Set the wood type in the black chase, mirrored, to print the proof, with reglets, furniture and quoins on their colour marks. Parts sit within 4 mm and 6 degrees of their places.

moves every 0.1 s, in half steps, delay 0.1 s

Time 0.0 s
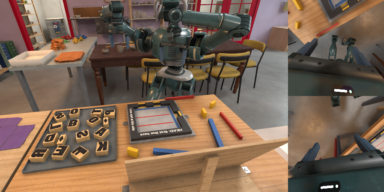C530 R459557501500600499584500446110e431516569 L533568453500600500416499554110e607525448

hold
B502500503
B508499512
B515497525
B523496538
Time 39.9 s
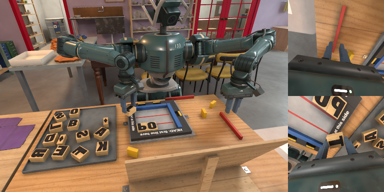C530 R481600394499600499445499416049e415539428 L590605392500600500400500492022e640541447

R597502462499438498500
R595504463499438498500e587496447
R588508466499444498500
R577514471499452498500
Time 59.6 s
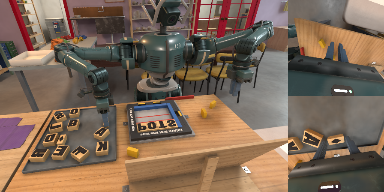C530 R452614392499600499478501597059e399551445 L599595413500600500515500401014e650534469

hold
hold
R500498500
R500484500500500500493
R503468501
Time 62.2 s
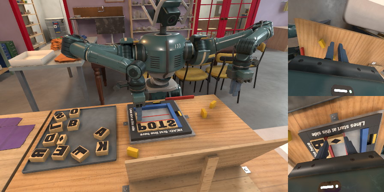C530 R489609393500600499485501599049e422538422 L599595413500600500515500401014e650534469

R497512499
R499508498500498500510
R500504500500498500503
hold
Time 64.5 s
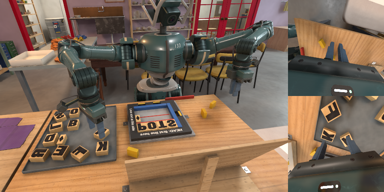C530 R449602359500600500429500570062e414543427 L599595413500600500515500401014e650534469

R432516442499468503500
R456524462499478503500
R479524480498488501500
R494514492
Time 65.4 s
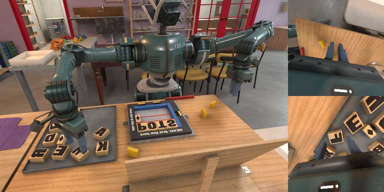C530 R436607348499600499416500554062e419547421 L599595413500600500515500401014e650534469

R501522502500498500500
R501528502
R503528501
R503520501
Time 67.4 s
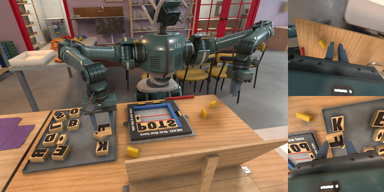C530 R459600366499600499405499470049e414544426 L599595413500600500515500401014e650534469

R571500556500420500500e510492493
R571500556500420500500e515488490
R573500555502422499500
R573502555502422499500
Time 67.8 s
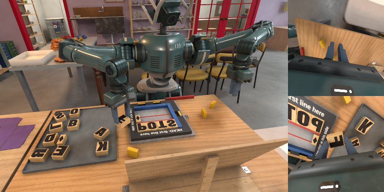C530 R473600376499600499433499426049e417542425 L599595413500600500515500401014e650534469

R571502556500422500500
R566508552500426500500
R560514547502434499500
R540520531502456499500e521500484
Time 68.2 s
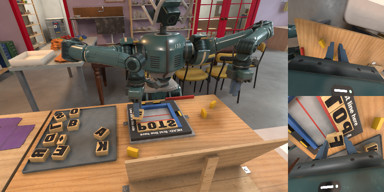C530 R491601390499600499493499400049e422542420 L599595413500600500515500401014e650534469

R520520516500478500500
R508512504500492500500
R503504501
R500500500
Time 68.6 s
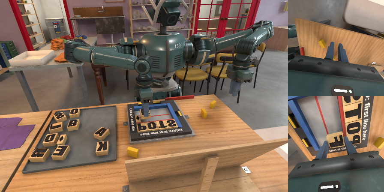C530 R497605394500600499515499401049e426542418 L599595413500600500515500401014e650534469

hold
hold
R499504498
R500512500
R498522501
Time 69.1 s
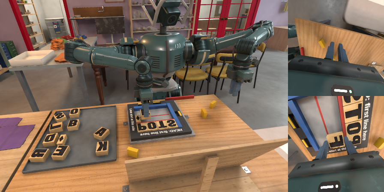C530 R497605394500600499515499401049e426542417 L599595413500600500515500401014e650534469

R498526501
R497524499
R496520498
R498512497
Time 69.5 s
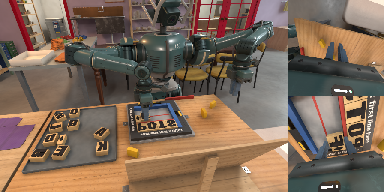C530 R496610394500600499515499401049e426545417 L599595413500600500515500401014e650534469

R499508498500500500510
R500504500500500500503
hold
hold
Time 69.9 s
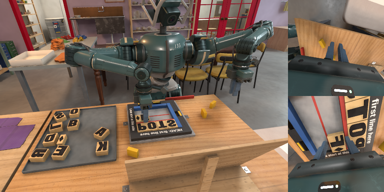C530 R496612394500600499515499401053e425545417 L599595413500600500515500401014e650534469

hold
hold
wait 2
R500484500
R493468500
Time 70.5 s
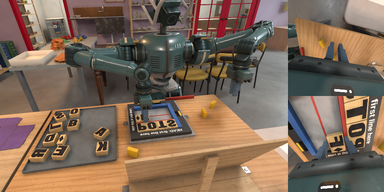C530 R496612394500600499515499401052e425546417 L599595413500600500515500401014e650534469

R466456506
R434456513500498500510
R410470519e426504566
R399488522500496500500e422514578
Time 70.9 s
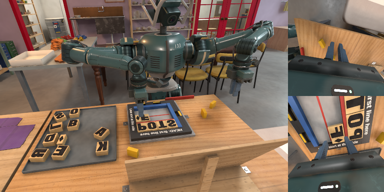C530 R489604395500600499515499401054e419544422 L600595413500600500515500401014e650534469

R396496521
R396500521500498500500
R396500521500496500500
R396500521
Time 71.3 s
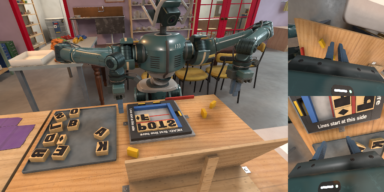C530 R469602399500600499517499401062e402549441 L599595413500600500515500401014e650534469

R396500521501498502500
R396500521501498502500
R395500519501496502500
R395500519
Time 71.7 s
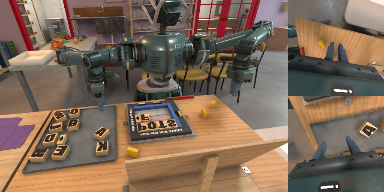C530 R446602404501600499519499402062e393559460 L599595413500600500515500401014e650534469

R394500521499498503500
R395502519499498503500
R404510518501496502500e502534549
R419516516
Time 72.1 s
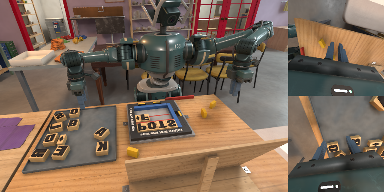C530 R420602410500600499521499402062e391567476 L599595413500600500515500401014e650534469

R446522509
R473522506
R491514501
hold
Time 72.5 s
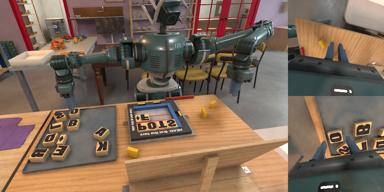C530 R408606412500600500523500403062e391572483 L599595413500600500515500401014e650534469

hold
hold
hold
R502510499
R503522501
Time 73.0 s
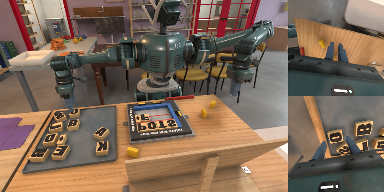C530 R407607412500600500523500403062e391572483 L599595413500600500515500401014e650534469

R501528502
R501526502
R501520502
R500514500
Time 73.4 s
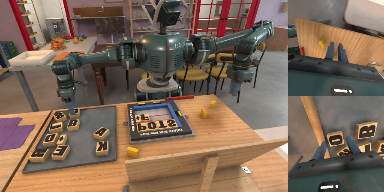C530 R408612412500600500523500403062e392572484 L599595413500600500515500401014e650534469

hold
hold
R500500500500500500482
hold
